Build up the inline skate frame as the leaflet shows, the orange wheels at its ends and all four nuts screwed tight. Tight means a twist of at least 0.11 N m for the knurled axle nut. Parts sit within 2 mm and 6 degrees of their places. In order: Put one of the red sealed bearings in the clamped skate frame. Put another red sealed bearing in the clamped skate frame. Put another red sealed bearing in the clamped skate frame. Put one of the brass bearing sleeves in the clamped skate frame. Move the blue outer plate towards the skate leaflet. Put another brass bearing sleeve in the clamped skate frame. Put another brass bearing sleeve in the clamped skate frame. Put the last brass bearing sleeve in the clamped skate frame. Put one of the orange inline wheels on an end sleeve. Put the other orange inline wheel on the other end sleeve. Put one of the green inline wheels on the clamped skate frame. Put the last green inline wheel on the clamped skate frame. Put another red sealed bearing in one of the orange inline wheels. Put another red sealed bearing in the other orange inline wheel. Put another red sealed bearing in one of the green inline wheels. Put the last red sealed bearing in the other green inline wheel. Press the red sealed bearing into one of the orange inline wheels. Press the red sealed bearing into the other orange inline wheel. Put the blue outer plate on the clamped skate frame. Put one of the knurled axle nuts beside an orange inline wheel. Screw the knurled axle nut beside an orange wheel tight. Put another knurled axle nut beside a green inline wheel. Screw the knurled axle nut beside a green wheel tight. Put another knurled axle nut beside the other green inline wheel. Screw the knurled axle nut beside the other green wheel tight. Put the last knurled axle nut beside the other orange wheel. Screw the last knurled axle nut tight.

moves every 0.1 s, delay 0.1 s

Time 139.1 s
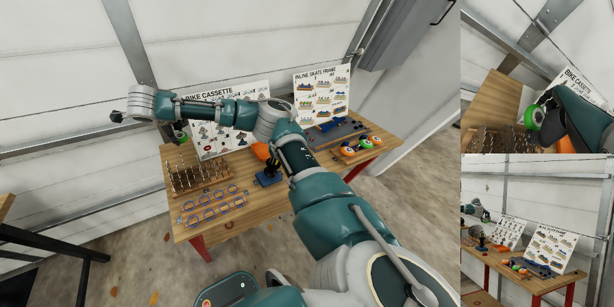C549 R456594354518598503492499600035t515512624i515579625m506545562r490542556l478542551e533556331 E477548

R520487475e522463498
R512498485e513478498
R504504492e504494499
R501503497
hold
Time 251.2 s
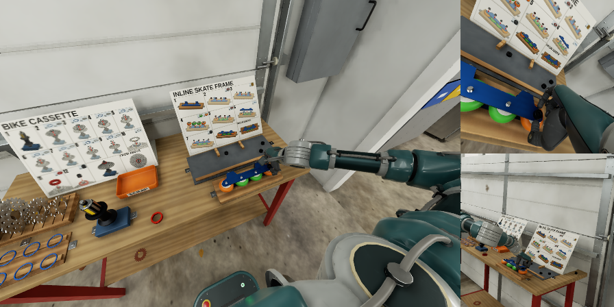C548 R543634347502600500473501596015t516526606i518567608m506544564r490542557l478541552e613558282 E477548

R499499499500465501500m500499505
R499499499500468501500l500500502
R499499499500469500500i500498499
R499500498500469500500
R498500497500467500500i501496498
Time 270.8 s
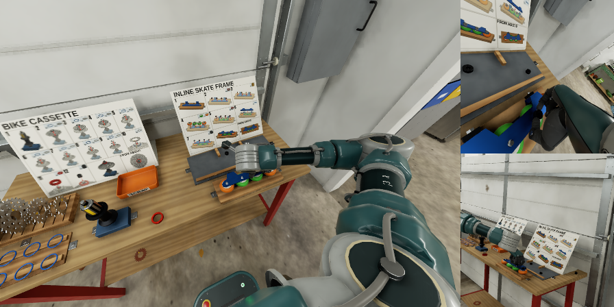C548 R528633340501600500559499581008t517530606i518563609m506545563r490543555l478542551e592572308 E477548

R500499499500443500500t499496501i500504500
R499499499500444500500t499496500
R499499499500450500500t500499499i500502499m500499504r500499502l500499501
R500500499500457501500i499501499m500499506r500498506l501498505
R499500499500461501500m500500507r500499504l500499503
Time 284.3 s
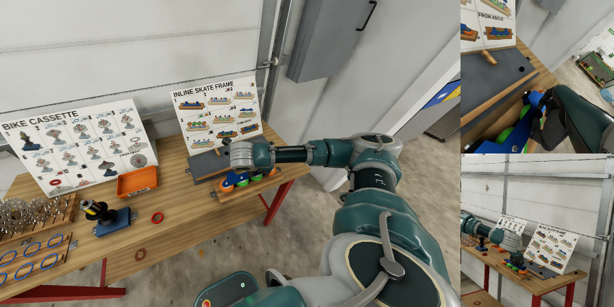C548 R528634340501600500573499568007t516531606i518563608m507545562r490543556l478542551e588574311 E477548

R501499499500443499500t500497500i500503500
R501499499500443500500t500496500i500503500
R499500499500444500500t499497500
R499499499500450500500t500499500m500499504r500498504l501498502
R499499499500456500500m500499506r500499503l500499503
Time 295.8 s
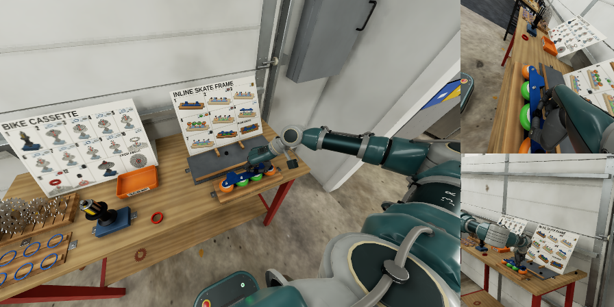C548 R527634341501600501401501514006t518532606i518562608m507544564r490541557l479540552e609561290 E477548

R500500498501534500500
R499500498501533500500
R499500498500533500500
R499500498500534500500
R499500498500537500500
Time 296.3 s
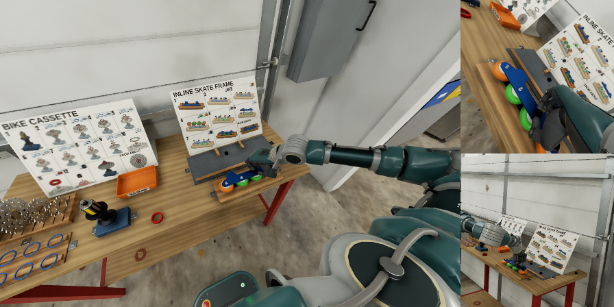C548 R528634341502600501431501573006t518532606i518562608m507545563r490542556l478541551e611560285 E477548

R499499498500539500500
R499499498501543500500e487508522
R498499498501550500500
R498499498501555500500
R498500498500556500500e462519543
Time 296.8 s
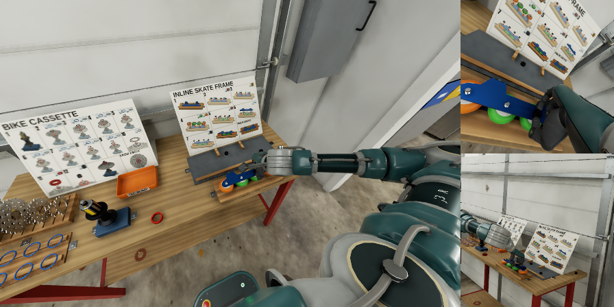C548 R528634341501600501503499600006t517532606i518562608m507545563r490542556l478541551e602566298 E477548

R498500499500556500500
R498499499500556499500
R498499499499546499500
R498499499499525499500
R499499499
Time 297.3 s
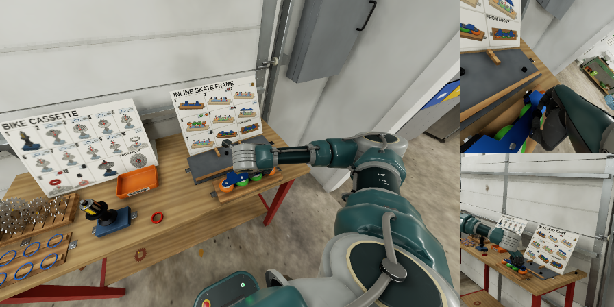C548 R528634340501600501578499563006t516532606i518562608m507545563r490542556l478541551e587574312 E477548

hold
hold
Rt501506497i501493496
R499499500499495500500t500501500i500499500
R499499500499476500500t500499500i500501500
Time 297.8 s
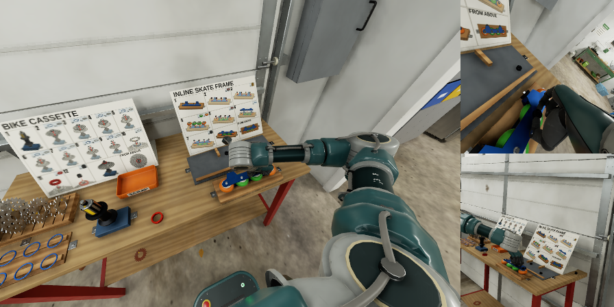C548 R528634340501600501581498558006t517532606i518562608m507545563r490542556l478541551e586574313 E477548

R500500500499456499500t500498500i500502500e532481478
R501500499500445499500t500497500i500502500
R501499499500443500500t500497500i500503500
R500499499500442500500t499496500i499503500
R499499499500443500500
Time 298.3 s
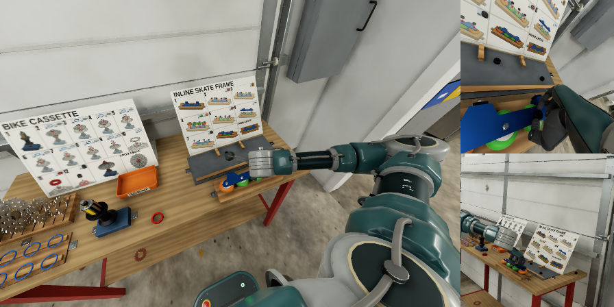C548 R528634341502600500513499599012t517528607i518565608m507545563r490542556l478541551e604565296 E477548

R499499499500450500500t500499500i500502500m500499503r500499502l500499501
R499499499500456500500m500499507l501497503
R499500499500460500500t501501500m500498507r500499506l500498505
R499500500499464501500m500500506r500499504
R500499500499467501500m500500504l500500503
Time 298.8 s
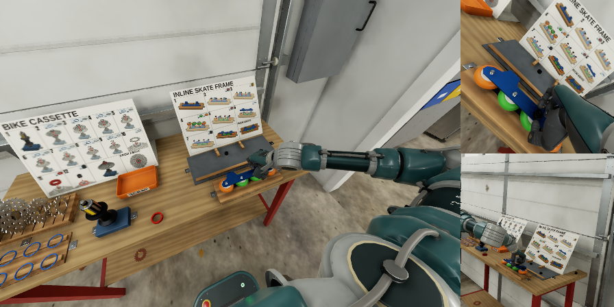C548 R527634341503600501440501580014t516526607i517568608m507543569r490541559l479539554e611560286 E477548

R499499500500467501500r500500502
R499499499500467501500r500500502l501500502
R498499499500466500500m500500501r500500502
R498499499500465500500r500500502l500500502
R498499499500460500500m500500501r500500502
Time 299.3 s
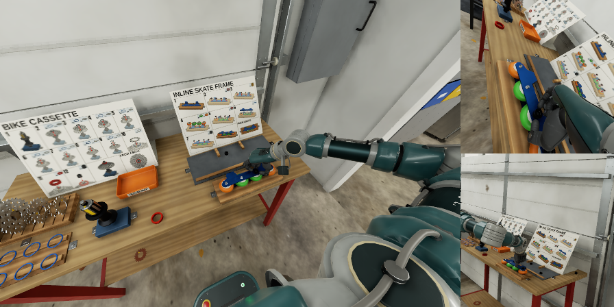C548 R527634341502600501404501526014t517527607i517568608m507543573r490540564l479539558e609561289 E477548

R498500498500453500500e483507526
R497499498500448500500
R498499498500445500500
R498500498499443500500e467510536
R499500498499443499500
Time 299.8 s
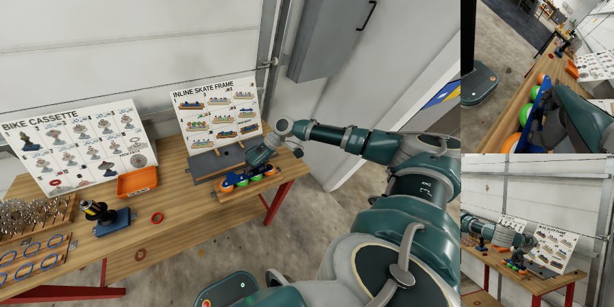C548 R527634341500600501413501451014t517527607i517568608m507543574r490540566l478539559e600565301 E477548

R499499498500443499500
R500500497500443499500e465502528
R500500497500443498500
R500499498501443498500
R500499498500452498500
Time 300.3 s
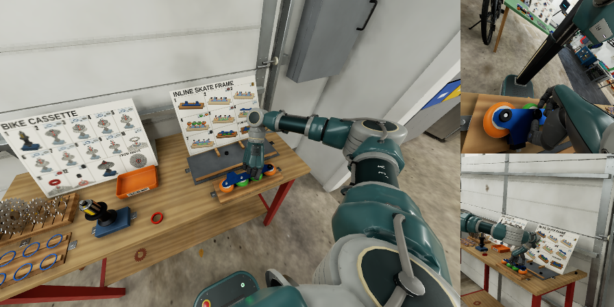C549 R526634340499600500507500400014t517527607i517568608m507543574r490540566l478539559e580567318 E477548

R500499499500473498500
R500500499
R501500499501498499500
hold
hold
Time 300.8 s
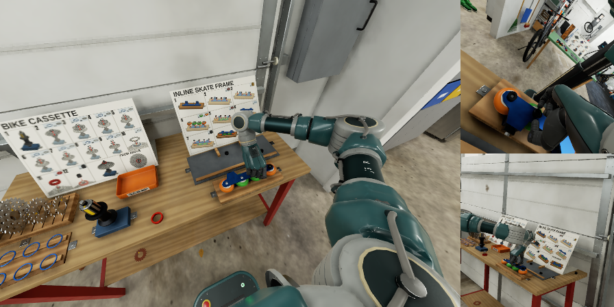C549 R527634340501600500541500409014t517527607i517568608m507543574r490540566l478539559e577567320 E477548

R499500498500502500500t500504500i500495500
Rt500505500
R500500499500503500500t501504500i501494500
R500499499i501494500
R500499499500502500500t501501498i501496497
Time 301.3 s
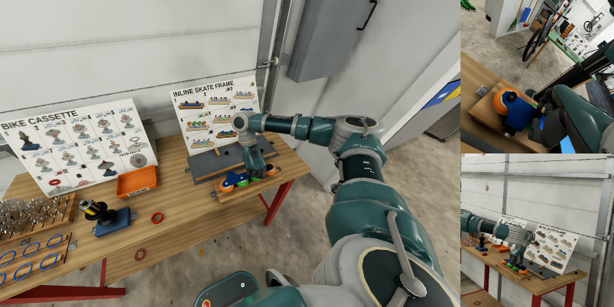C549 R527634340501600500539500408008t517530607i518563608m507543574r490540566l478539559e577567319 E477548

R499499499501506500500t501510494i502488492m500500498r500500498l501501498
R499500500501524500500t502519489i504482487m500500497r500500497e509498495
R499499500501543501500t502520489i504480487m500500497l501501497
R499499500500554501500t503522488i505478486m500500497r500500497
R500499500500556501500m500500497r500500497l500500498
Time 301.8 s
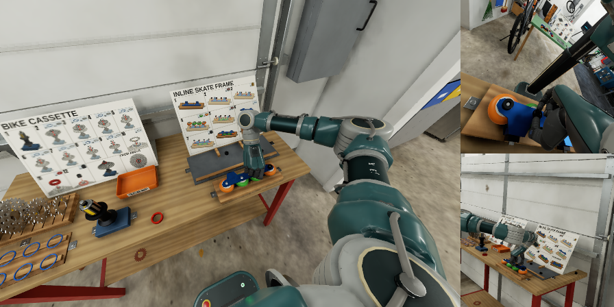C549 R527634340501600501507501400006t517532606i518562607m507543571r490540563l479540557e581567317 E477548

R500499500500556500500m500500497r500500497l500500498e533496474
R500499500500556500500m500500497r500500497l500500498
R500500499501556500500
R501500499501556501500m500500497r500501498l500501498
R501500499501555501500
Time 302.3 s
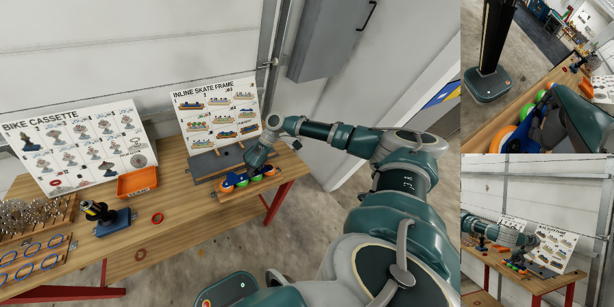C548 R527635341501600500419501441005t518532606i518561608m507543567r490540559l479540554e598566303 E477548

R501500499501554500500
R500500498501547500500m500501498r499501499l500501498
R500500498501540501500
R500500498500536501500
R500500498500534500500r500501499
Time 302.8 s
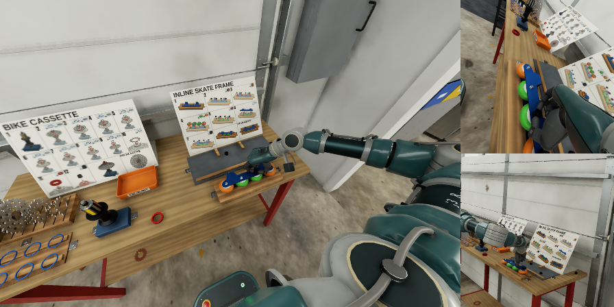C548 R527635341501600501405501532006t518532606i518561608m507544563r490542557l478542551e610560287 E477548

R499500497500533500500
R499500497500533500500
R499500497500534500500
R499500497500536500500
R499500498501539500500
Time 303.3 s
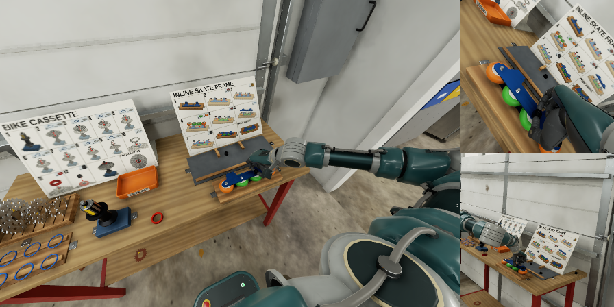C548 R528635341501600500441500580006t517532606i518562608m507544563r490542556l478542551e611561286 E477548

R499500498501544500500e487509523
R499500498500551500500
R500500499500555500500
R500500498500556499500
R499499498500542499500
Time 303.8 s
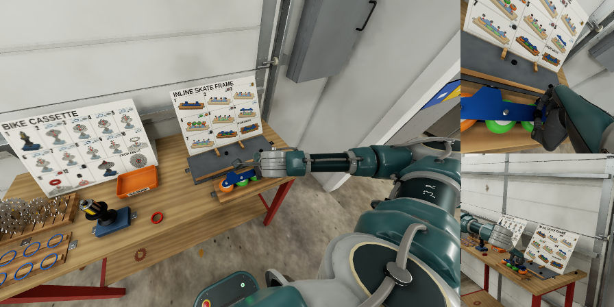C548 R528634340500600501522499598005t512532606i518561608m507544563r490542556l478542551e599567302 E477548

R498500499499521499500
hold
Rt511521486m500501500
hold
R498500499500508499500
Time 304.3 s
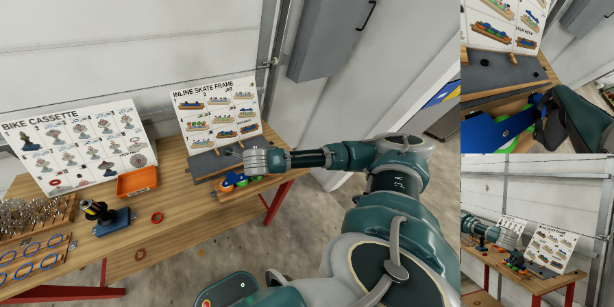C548 R528634340501600501548499588005t510533606i518561608m507545563r490542556l478542551e595570306 E477548

R498500499500520499500
R497500499499529500500
R497500499499532500500t512522486e476508517
R497500499500524499500
R496500500500512499500
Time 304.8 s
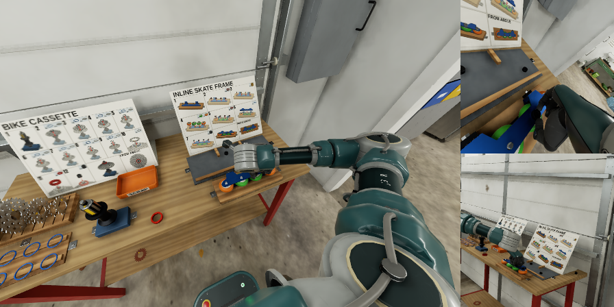C548 R528634340501600501579499562004t510534606i518559608m507545563r490542556l478542551e586573313 E477548

Rt513521485i504481487
hold
Rt513521487i504482488
Rt507510495i501490495
Rt500499500i500499500
Ri500501500
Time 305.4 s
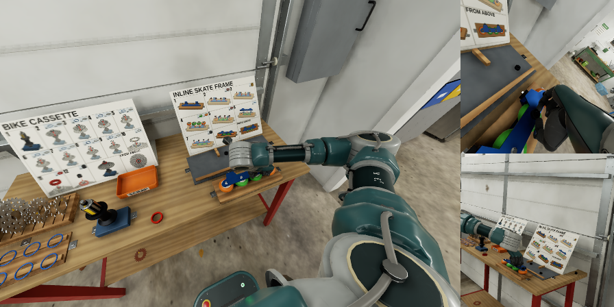C548 R528634340501600501582498557003t510534607i518560608m507545563r490542556l478542551e585574313 E477548

R496500501t500497501i500502500
Rt501497501i500502500
Rt501496499i500502499
Rt504492500i500507499m500499505r500498503l500499501
Rt506494500i499507499m500499506r500498506l501498505
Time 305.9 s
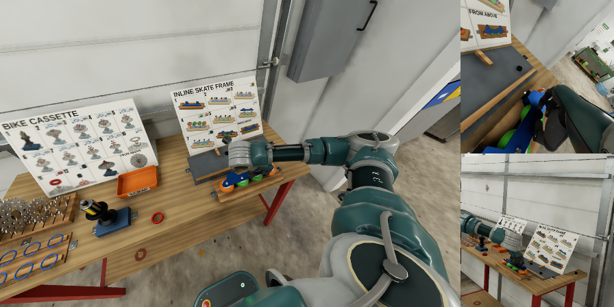C548 R528634340501600501582498557010t510529607i518564608m507545563r490542556l478542551e585574313 E477548

Rt505497500i499504500m500500506r500500505l500499504
Rt504500499m500500506r500500503l501499506
R500496499i500499500m500499505r500500502
R500492499i500499500r500500502l501499504
R500489499500496500500r500500502l500500502
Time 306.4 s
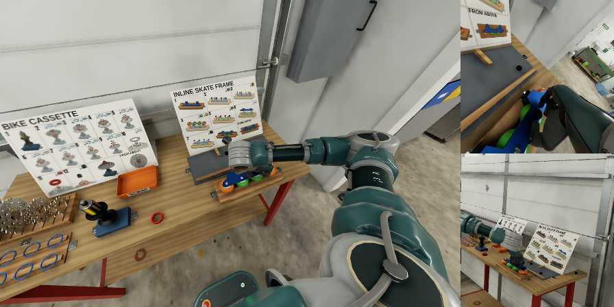C548 R528634340502600500582499557017t516525606i517569607m507544573r490541562l479539557e585574313 E477548

R500488501500491500500r500500502l500500501
R500491503500483500500r500500502
R501496505500476500500m500500501
R502499507500471500500
R503499510500469500500r500499501
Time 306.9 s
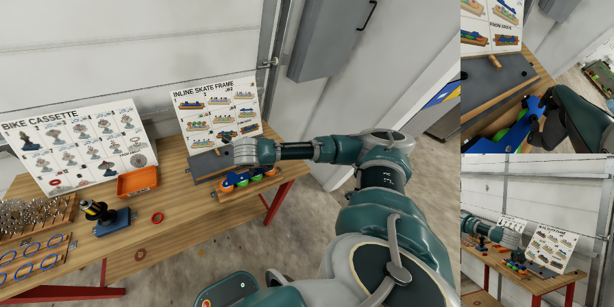C548 R528630342501600500563499578016t516525606i517568607m507543574r490541566l479539559e593569308 E477548

R504499512500468500500
R504499515501468500500
R505499517501468500500
R505500519500468500500
R506500522500468500500
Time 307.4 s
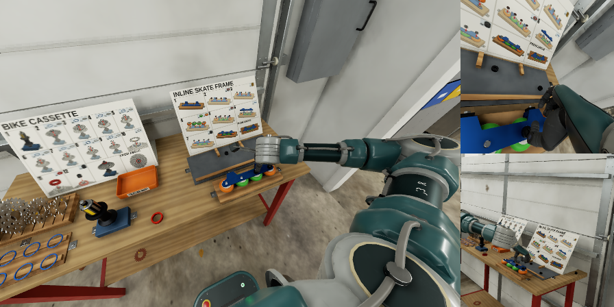C548 R531629350502600500510499599016t516525606i517568607m507543574r490540567l479539559e604564296 E477548

R507500524500468501500
R507499524500468501500
R507499524500468501500
R507498524500468501500
R507498524501470501500
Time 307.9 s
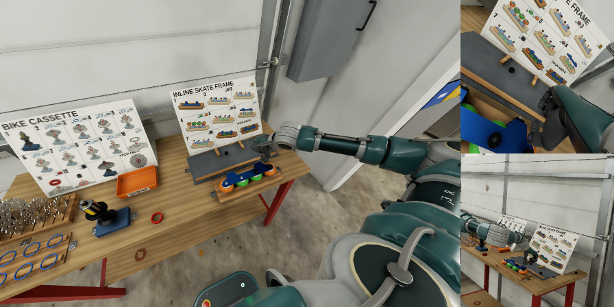C548 R534630361502600500459501591016t516525606i517568607m507543574r490540567l479539559e607562292 E477548

R506499522501471501500
R505500520500470500500e491500514
R505500518500469500500
R504500516501468500500
R503504513501468500500
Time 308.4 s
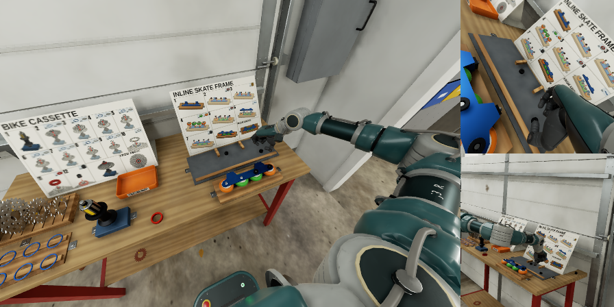C548 R537630373502600500418501557016t516525606i517568607m507543574r490540567l479539559e603562297 E477548

R502510511500467500500
R501517509500468500500
R501522506500472500500
R501521504500478500500
R501516501501486500500
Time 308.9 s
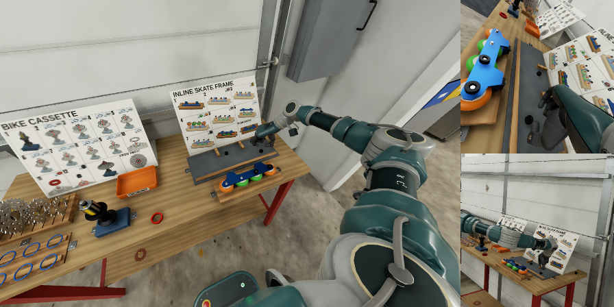C549 R539638379501600500400501501016t516525606i517568607m507543574r490540567l479539559e590570310 E477548

R500509500501493500500
R501503499
hold
hold
hold
R499502499
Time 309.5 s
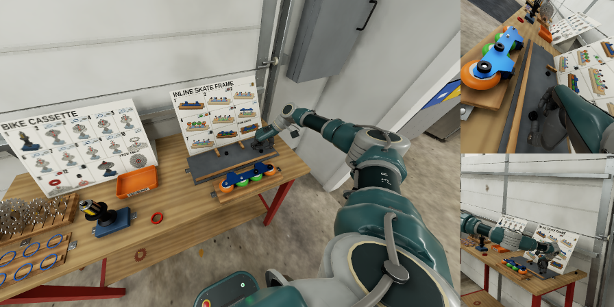C549 R540641380501600501400501491016t516525606i517568607m507543574r490540567l479539559e588572311 E477548

R499505498500499500500
R499507498
R500507498
R500505499
R500503499
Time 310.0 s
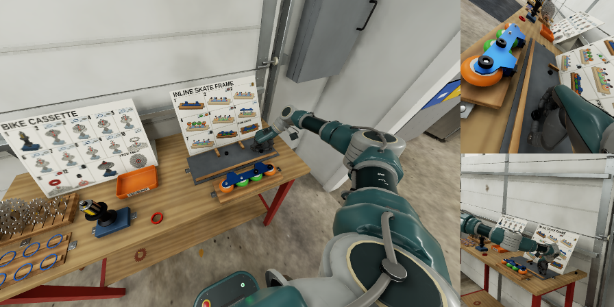C549 R540645380501600501401501490016t516525606i517568607m507543574r490540567l479539559e587573312 E477548

R499501499
hold
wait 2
Rt501505500i501495500
hold
Ri501495500
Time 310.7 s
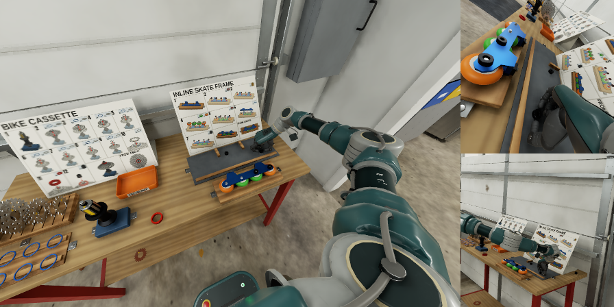C549 R540645380500600501400501490014t517526606i517567607m507543574r490540567l479539559e586574312 E477548

Ri500495500
Rt500501500i500495500
Rt500498500i500499500
Rt500501499i500499499m500500499r500501498l500500499
Rt501504498i501497497m500500497r500500497l500500497
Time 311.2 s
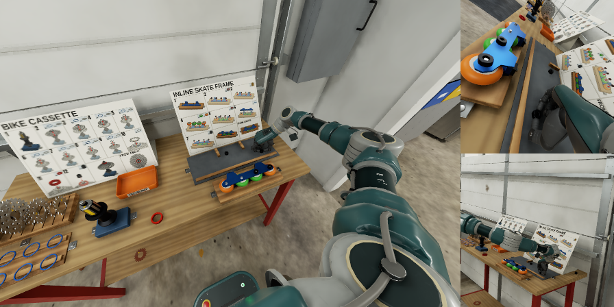C549 R540645380500600501400501490009t517528606i518561608m507543574r490540566l479539559e586574312 E477548

Rt501505498i501496497r500500497l501500497
Rt500505498i501494498m500500497r500500497
R499496498m500500497r500500497l501501498
R499491498t500504499m500500497r500500497l500500498
R499481497500497499500i501493497m500500497r500500497l500500498e500492502
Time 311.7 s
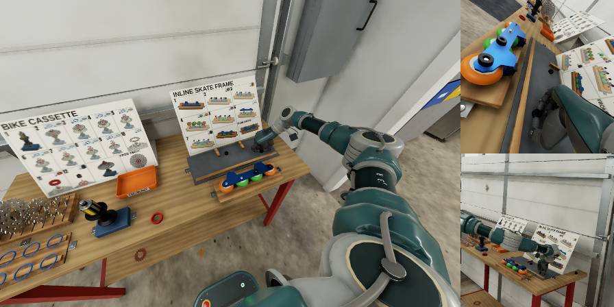C549 R540645380500600501400501490006t518531606i518561608m507544570r490540562l479540556e586573312 E477548

R497470494500491499500t500504498m500500497r500500497l500500498e499487504
R494466490500482500500e495488506
R492469486500474500500m500500497r500501498l500501498e490492509
R488477481499469500500e485495512
R485487476499467500500
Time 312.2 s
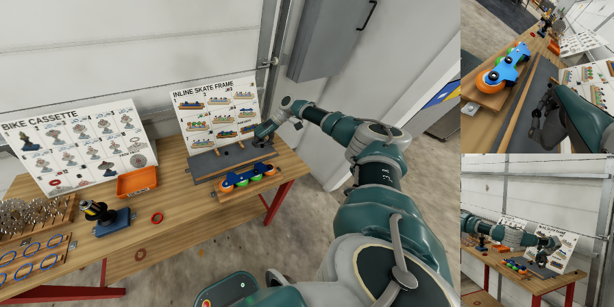C549 R538632377501600501406501467006t518531606i518561608m507544566r490540558l479540553e586568314 E477548

R483495471499466500500m500501498r499501499l500501499
R481498467500466499500
R479499464500466499500
R478499463499466500500r500501499e490500506
R478500464499466500500e488500507
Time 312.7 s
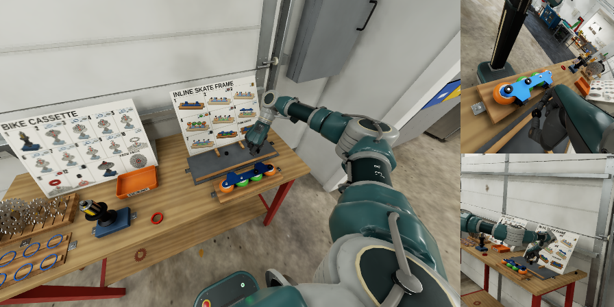C549 R528629360501600501447501416006t518531606i518561608m507545563r490541557l478542551e580568317 E477548

R478500464499466500500e487499508
R479500464499466499500
R480499466499467499500
R482499469500467500500
R484500473500467500500
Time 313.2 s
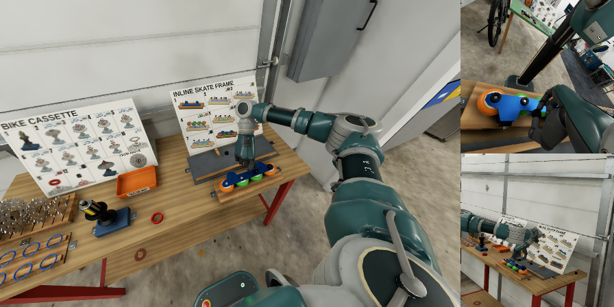C549 R517628343501600500505500400006t518531606i518561608m507545563r490542556l478542551e574568321 E477548

R487501478499468500500e481497509
R490503483499471500500e482489509
R493506488500477500500e484487508
R496508492500486499500e490490505
R498506495500494500500
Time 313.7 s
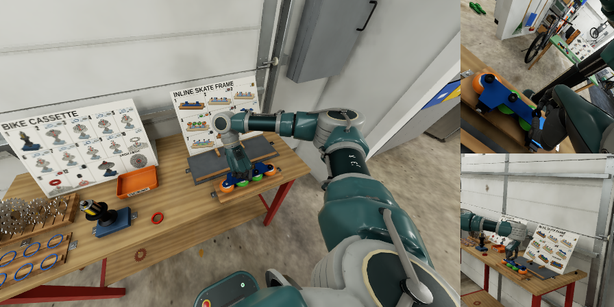C549 R512630334500600500551500414006t518531606i518561608m507545563r490542556l478542551e567565325 E477548

R499502498500498500500
hold
hold
R499500498
hold
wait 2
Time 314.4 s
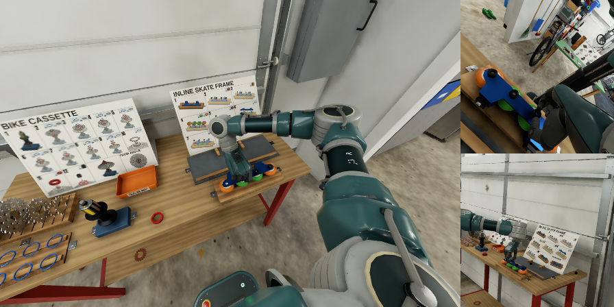C549 R511632333501600500556500417006t518531606i518561608m507545563r490542556l478542551e565563325 E477548

hold
R500500498
R500501498
R500501498
R500502498
R500502498
R500502499500504500500
R500501500500523500500
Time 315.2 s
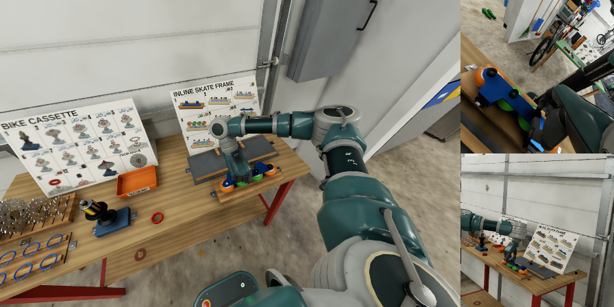C549 R512633333501600500556499417006t518531606i518561608m507545563r490542556l478542551e566564325 E477548

R499501500500544501500e521504491
R500501500501554501500
R500501500501557500500e536500482
R500501500500558500500
R500501500500558501500
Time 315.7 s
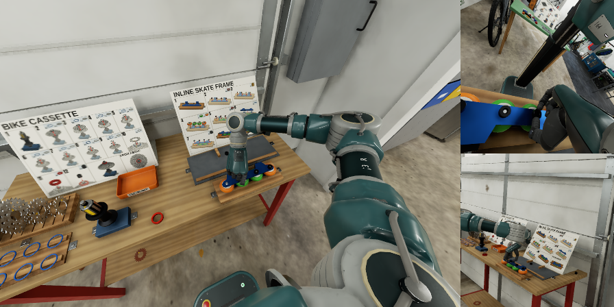C549 R511633334501600500477501403006t517531606i518561607m507545563r490542556l478542551e581565318 E477548

R501501499501557501500e543496469
R501501499501557500500
R501501499500556500500
R501501498500555501500
R501501498501548501500
